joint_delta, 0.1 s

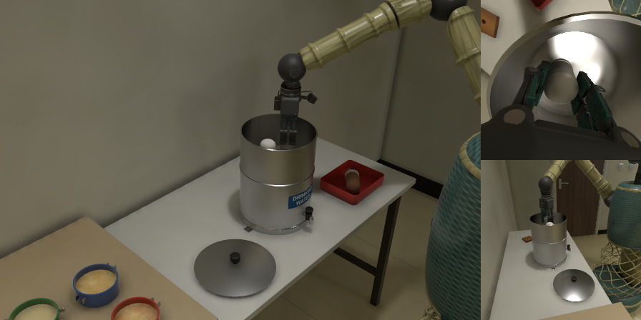R joints 140 15 43 99 -41 -64 15, 715 -9 284, 0 0 -100, -57 82 0, 46. Torso joints 465. Camera -131 1209 1093, 56 -65 -52, -76 -65 1

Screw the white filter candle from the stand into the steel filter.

R535456440501570536713490
